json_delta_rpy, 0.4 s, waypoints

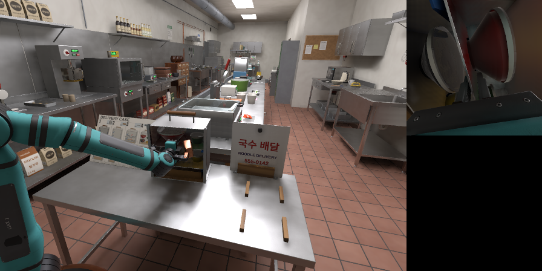R 585 -435 190, 99 -12 -1, 1 0 100, 15. Base. Camera -412 -630 634, 93 5 -36, 6 -100 1

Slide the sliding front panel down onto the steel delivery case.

{"arm": {"position": {"x": -6.0, "y": -0.4, "z": -2.0}, "rotation": {"roll": 0.1, "pitch": 0.0, "yaw": 0.0}}, "base": {"forward": -0.4, "left": -0.1, "turn_left": 0.0}}
